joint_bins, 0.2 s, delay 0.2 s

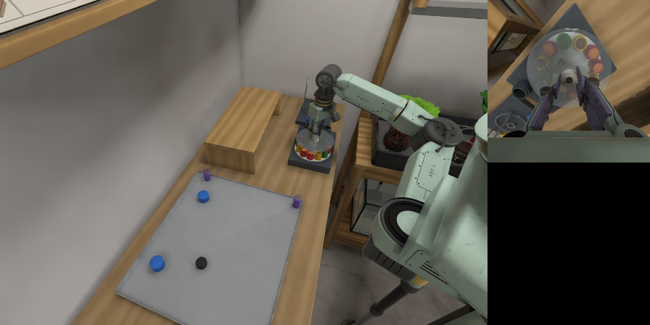R joints 89 102 -77 93 -77 102 -154, 619 -341 117, 0 0 -100, 33 94 0, 27. Torso joints 618. Base. Camera 295 427 762, 49 -51 -71, -74 -67 -3

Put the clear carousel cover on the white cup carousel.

128 127 127 129 127 127 128 0 128 128 128 128
